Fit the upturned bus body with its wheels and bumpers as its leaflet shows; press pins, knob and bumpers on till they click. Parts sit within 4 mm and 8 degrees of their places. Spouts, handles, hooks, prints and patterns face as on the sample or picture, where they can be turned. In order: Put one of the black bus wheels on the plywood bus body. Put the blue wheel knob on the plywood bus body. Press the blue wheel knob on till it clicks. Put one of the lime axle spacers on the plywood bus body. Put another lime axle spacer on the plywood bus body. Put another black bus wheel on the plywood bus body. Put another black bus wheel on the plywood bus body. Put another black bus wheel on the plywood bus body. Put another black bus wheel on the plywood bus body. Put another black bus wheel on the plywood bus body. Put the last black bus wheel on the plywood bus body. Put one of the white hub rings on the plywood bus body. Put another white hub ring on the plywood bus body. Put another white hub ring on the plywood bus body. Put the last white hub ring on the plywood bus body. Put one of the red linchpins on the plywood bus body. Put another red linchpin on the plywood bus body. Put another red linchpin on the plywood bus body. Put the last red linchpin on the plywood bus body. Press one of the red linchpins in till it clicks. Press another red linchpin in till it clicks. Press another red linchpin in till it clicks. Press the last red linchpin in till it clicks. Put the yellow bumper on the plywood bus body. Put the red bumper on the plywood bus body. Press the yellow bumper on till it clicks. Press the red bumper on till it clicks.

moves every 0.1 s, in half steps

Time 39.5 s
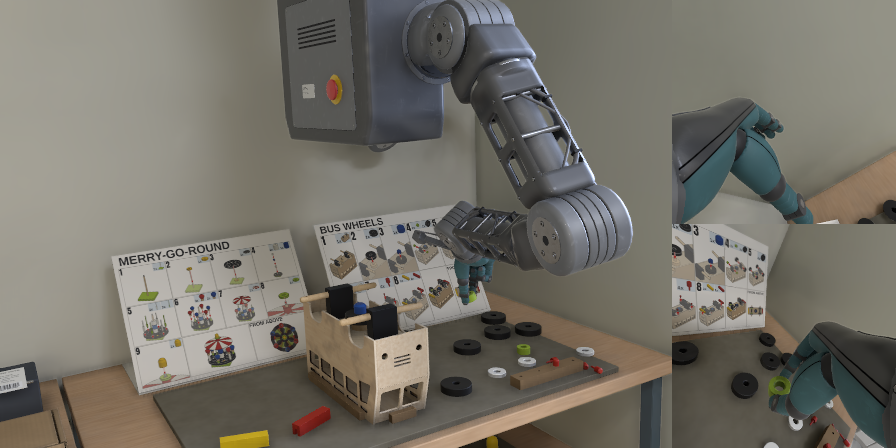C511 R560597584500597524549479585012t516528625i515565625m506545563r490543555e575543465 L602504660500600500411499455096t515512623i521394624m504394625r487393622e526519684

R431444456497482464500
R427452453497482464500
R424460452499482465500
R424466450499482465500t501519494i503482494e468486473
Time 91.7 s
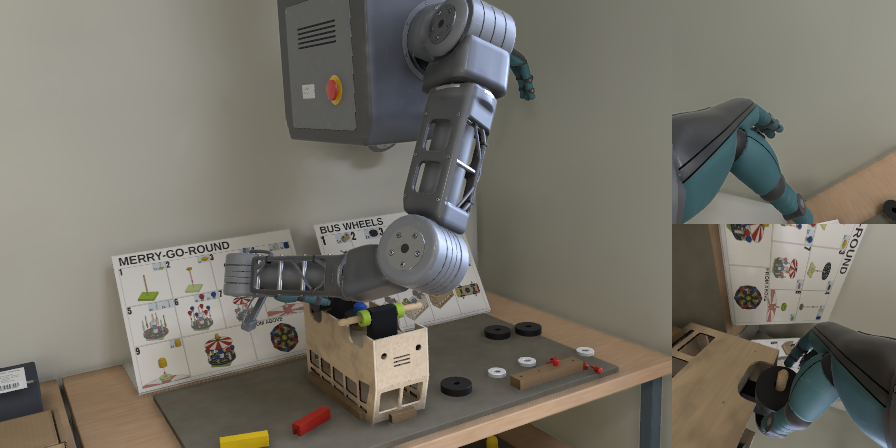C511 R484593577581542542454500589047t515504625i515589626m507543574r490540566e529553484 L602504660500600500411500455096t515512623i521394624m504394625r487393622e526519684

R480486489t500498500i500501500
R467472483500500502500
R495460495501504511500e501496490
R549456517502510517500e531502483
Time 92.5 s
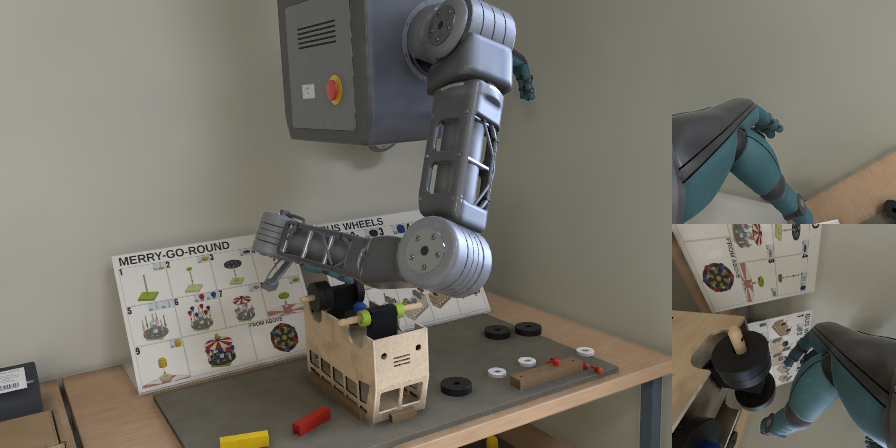C511 R499583583573559534465490593049t515503625i515590626m507543574r490540566e537553479 L602504660500600500411500455096t515512623i521394624m504394625r487393622e526519684

R601484542502518533500
R597486539502516533500
R593488540502516533500
R592490538502518533500e535506507
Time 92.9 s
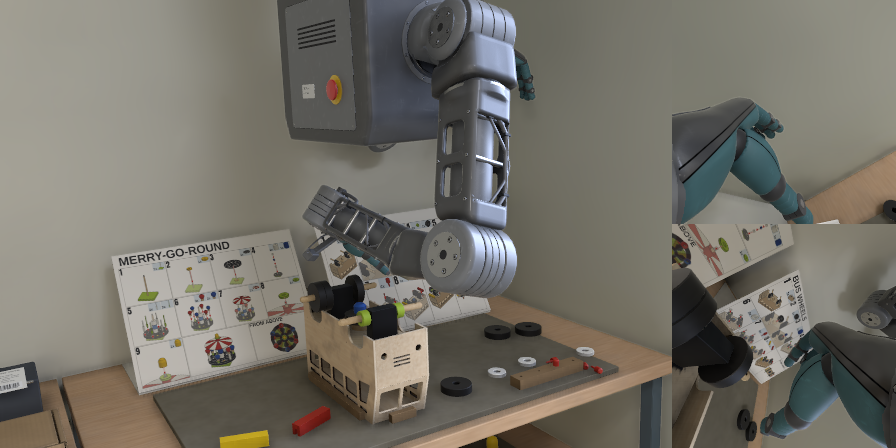C511 R519581591561575526480483596049t515503625i515590626m507543574r490540566e544554478 L602504660500600500411500455096t515512623i521394624m504394625r487393622e526519684

R590492537502518533500
R588494537504518534500
R586500534504516534500
R584506534502516533500
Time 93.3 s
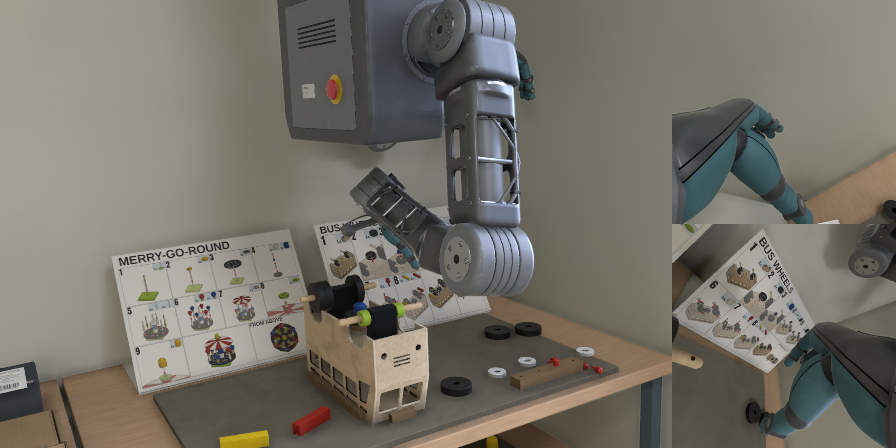C511 R536580598544587521497478598049t515503625i515590626m507543574r490540566e550555481 L602504660500600500411500455096t515512623i521394624m504394625r487393622e526519684

R586514534502518533500
R582522533502518533500e538506522
R581532531502518533500e542504521
R581536531502516533500
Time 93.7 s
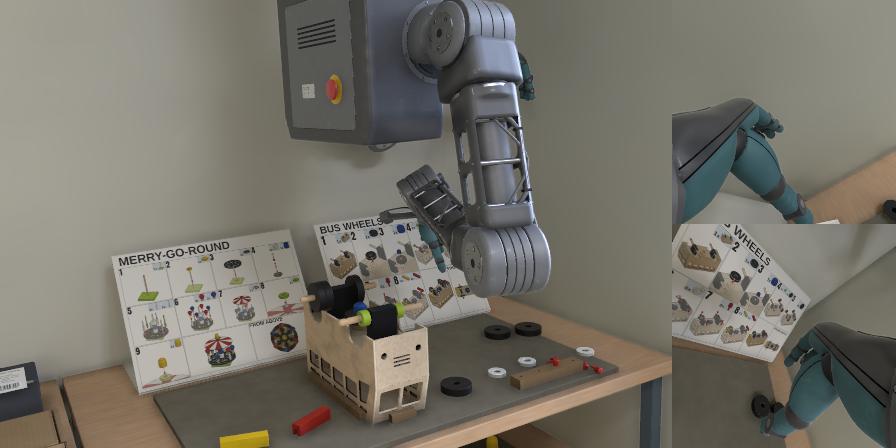C511 R553585605524595518514479597049t515503625i515590626m507543574r490540566e558556485 L602504660500600500411500455096t515512623i521394624m504394625r487393622e526519684

R577542530502516533500
R575548529502516533500
R575556529502518533500
R575560529502518533500
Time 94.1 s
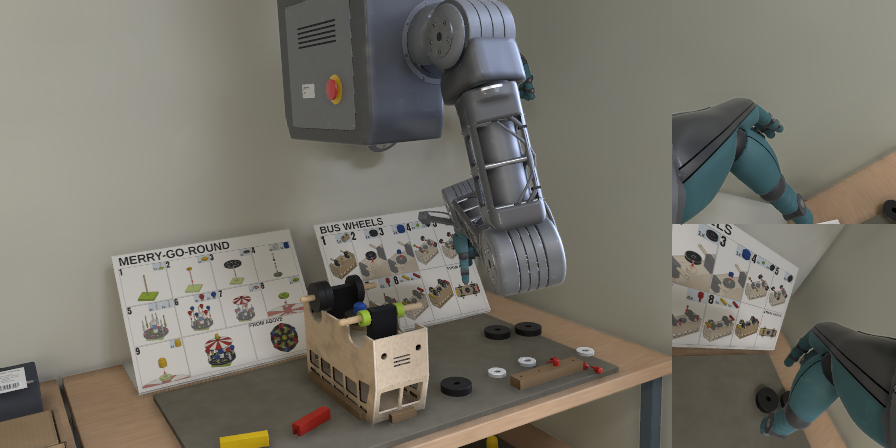C511 R568595611503599517530483594049t515503625i515590626m507543574r490540566e565557489 L602504660500600500411500455096t515512623i521394624m504394625r487393622e526519684

R575566529502518533500
R575570529502516533500
R575574529502516533500
R573578531502516532500
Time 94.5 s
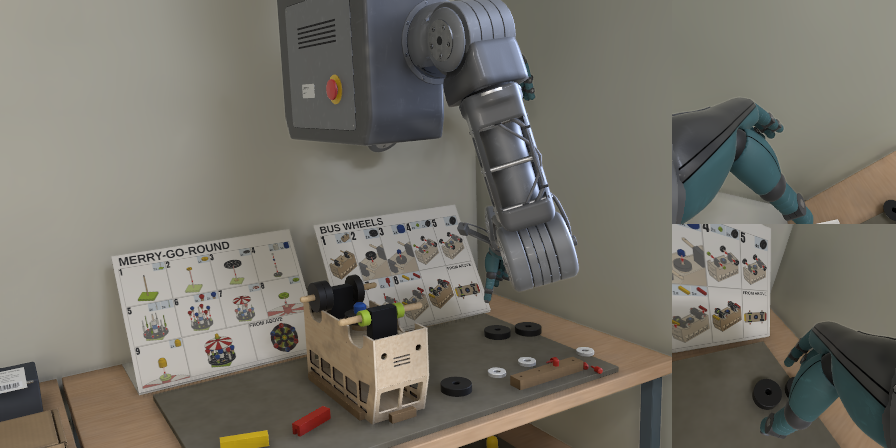C511 R582609617481597518544491589049t515503625i515590626m507543574r490540566e572557496 L602504660500600500411500455096t515512623i521394624m504394625r487393622e526519684

R563584535503516530500
R552586538502514525500
R529570530501510519500
R507548520501508513500
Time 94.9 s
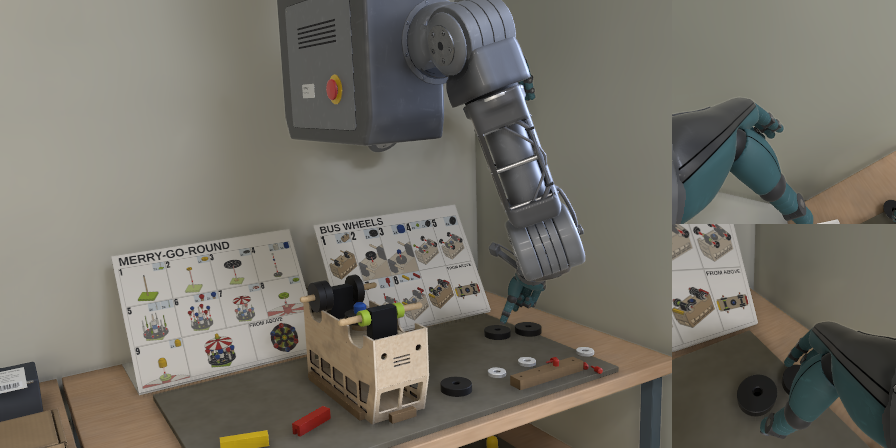C511 R592625625466591522553499585049t515503625i515590626m507543574r490540566e578556508 L603504660500600500411500455096t515512623i521394624m504394625r487393622e526519684

R496526509
hold
hold
hold
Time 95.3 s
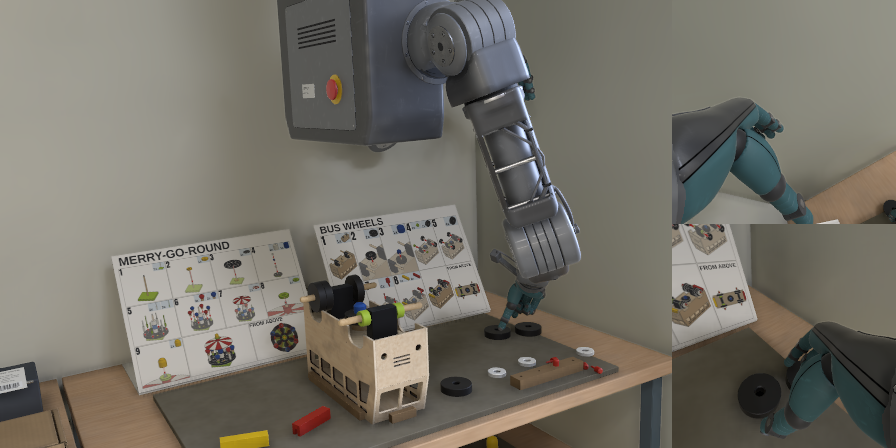C511 R592628626464590523555500584049t515503625i515590626m507543574r490540566e577556511 L603504660500600500411500455096t515512623i521394624m504394625r487393622e526519684

R483514508
R471526517
R466534518
R479532511
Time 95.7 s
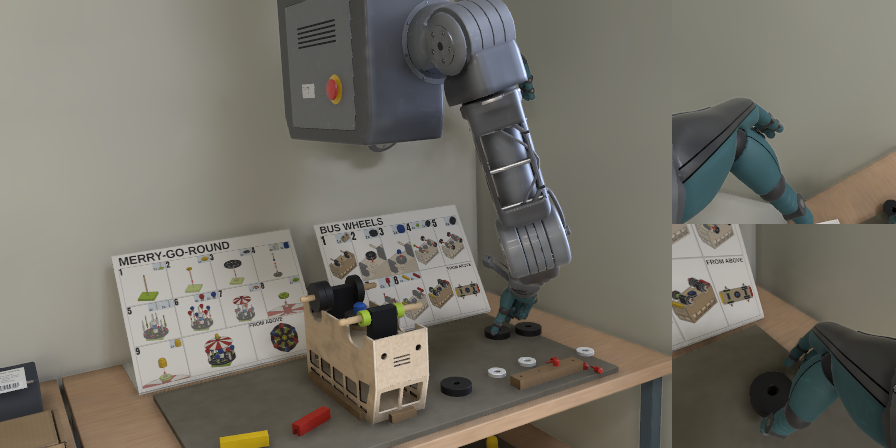C511 R587633629464590523555500584049t515503625i515590626m507543574r490540566e574557514 L602504660500600500411500455096t515512623i521394624m504394625r487393622e526519684

R491524504
R498514501
R500508500
hold
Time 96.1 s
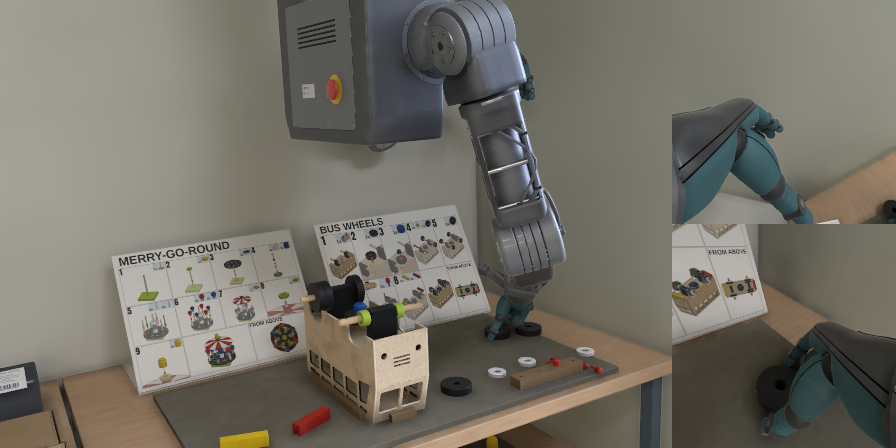C511 R586636629464590523555500584049t516502625i515590626m507543574r490540566e573557516 L602504660500600500411500455096t515512623i521394624m504394625r487393622e526519684

hold
Rt499508500i500494500
Rt500525499i501477499m500500497r500500497
Rt502542493i503460493
Rt503548487i505455487m500500497
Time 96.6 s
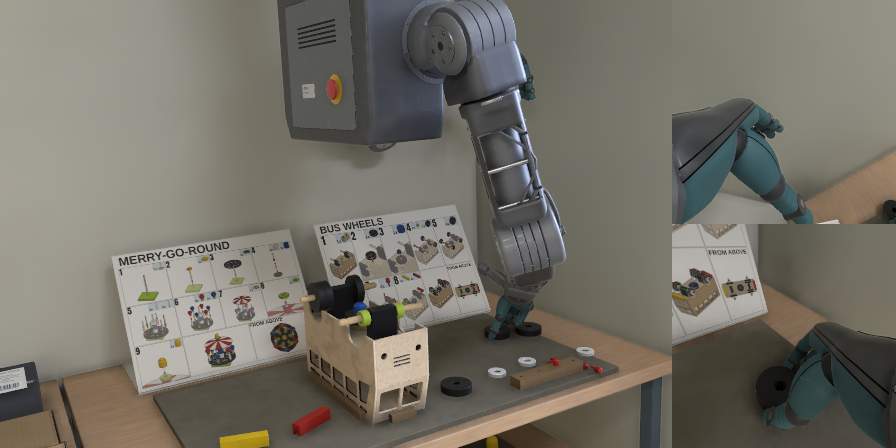C511 R586636629464590523555500584035t516512625i516581626m507543571r490541563e573557516 L602504660500600500411500455096t515512623i521394624m504394625r487393622e526519684

Rt503547484i505455483m500500497r500500497
Rt503545485i501457484m500500497
Rt505546484i491456482m500500497r500500497
Rt506543486i499458485m500500497r500500497
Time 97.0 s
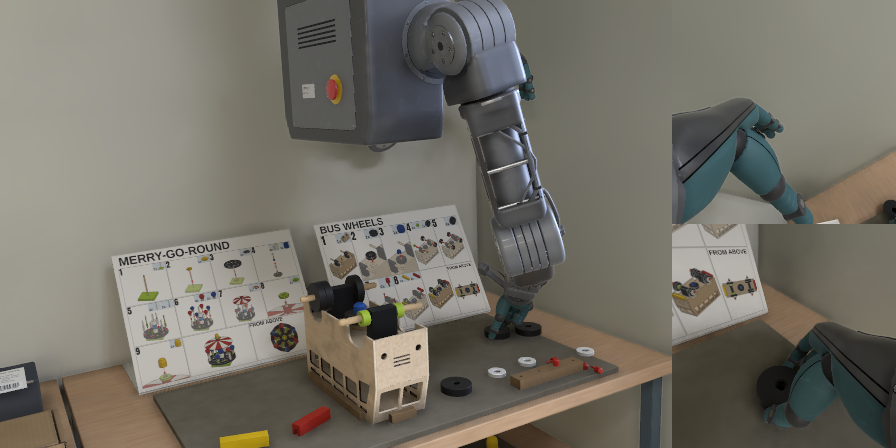C511 R586636629464590523555500584034t516513625i515581625m507543568r490541560e573557516 L602504660500600500411500455096t515512623i521394624m504394625r487393622e526519684

Rt504536491i504465491m500500497
R500498500t502527495i502473495m500500497r500501497
R496474499t501518497i499481497m500500497r500501497
R493444494500498498500t501508499i500490499m500500497e502502469
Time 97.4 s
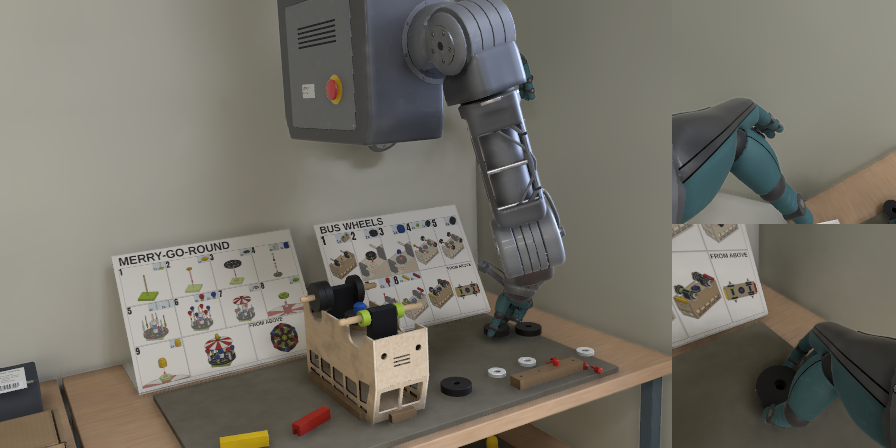C511 R586633629464591523555500584035t517513625i515581625m507544564r490541557e573557515 L602504660500600500411500455096t515512623i521394624m504394625r487393622e526519684

R480418481501494490500t498500500i500499500m500500497r500501498e493504447
R465406468498490483500m500501501r499501501e479504435
R447406456498490477500t498506500i501494500m500500504r500500504e469504428
R441412448498488475500t500518498i502483498m500500505e469500428
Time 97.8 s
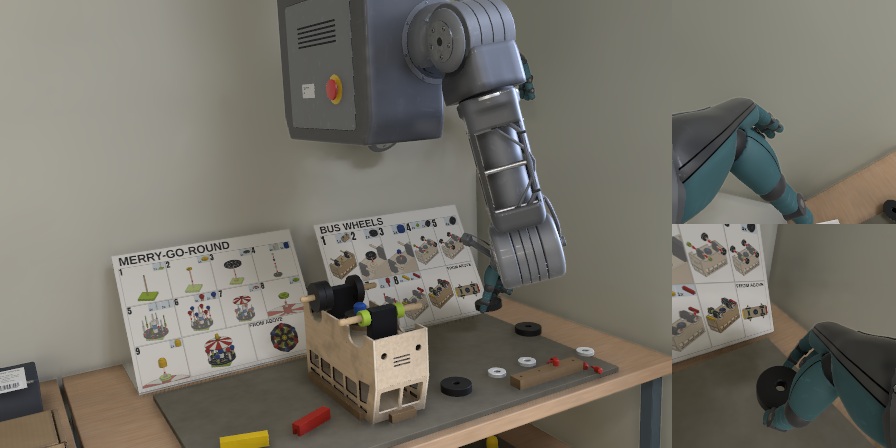C511 R578614622475595520549494587037t515511625i515582625m507544565r490542558e569558503 L602504660500600500411500455096t515512623i521394624m504394625r487393622e526519684

R438418443499486473500t502533493i503469493m500500503
R436420443497484470500t504546485i505456485m500501499r500500499
R432424442498484468500t504543487i505459487r500501498
R429430437498482467500t503539489i504462489m500500497r500501497
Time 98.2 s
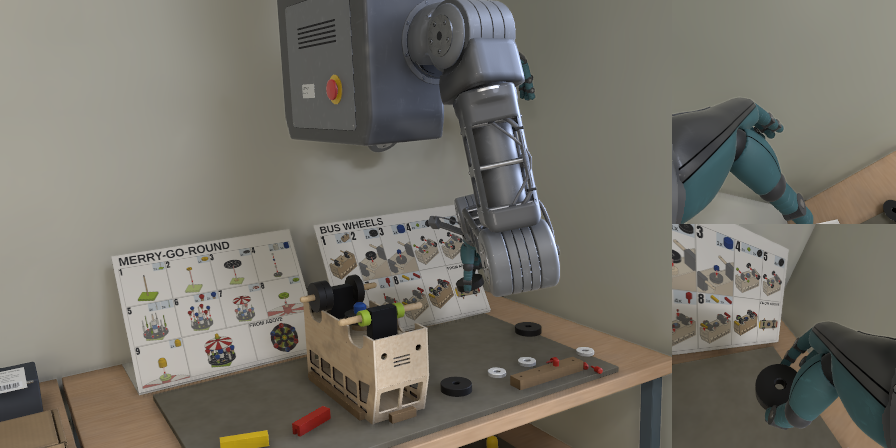C511 R566598609494598518537486592033t513514624i525581626m507545566r490542558e563557489 L602504660500600500411500455096t515512623i521394624m504394625r487393622e526519684

R427438432498482467500t504532492i499466491m500500497
R425446431497482464500t508527494i492471493
R423456431497482464500t509521496i499478496m500501498r499501499
R421462430497482464500t504516498i500484498e468472438
